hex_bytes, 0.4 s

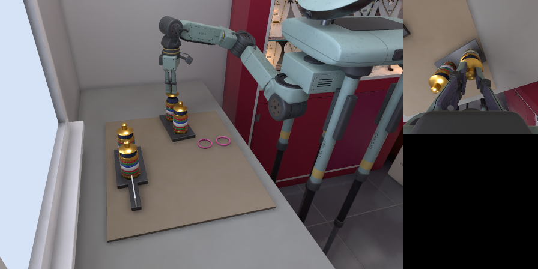R -104 518 1093, 0 100 0, 13 0 99, 17. Base. Camera 691, 2 56 83, 100 -4 0

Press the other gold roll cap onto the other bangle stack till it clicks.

7F97FE882800800800EFB800800800
